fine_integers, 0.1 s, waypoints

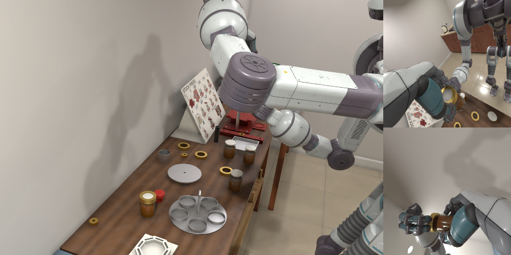R 554 -9 446, -12 70 71, 99 17 0, 48, tips 20 24 153, 34 92 154, 9 93 155. L 556 -1 505, 0 -2 -100, 54 84 -2, 49, tips 23 -24 153, 34 -94 154, 9 -93 154. Base. Camera 307 1305 862, 27 -86 -43, -94 -33 7
55439,-881,44553,-5498,-6519,-13226,4797,2045,2380,15304,3396,9178,15429,948,9257,15478,55555,-65,50474,8815,30148,-254,4884,2301,-2422,15306,3355,-9356,15441,945,-9336,15445,0,0,0

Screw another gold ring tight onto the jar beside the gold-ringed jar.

55376,-860,44632,-5459,-6586,-13116,3359,2545,5880,14304,3184,7363,15033,868,7400,14925,55595,-171,50616,14547,27887,-115,3496,2478,-5847,14323,3089,-7499,15054,951,-7824,15032,15,-11,-6
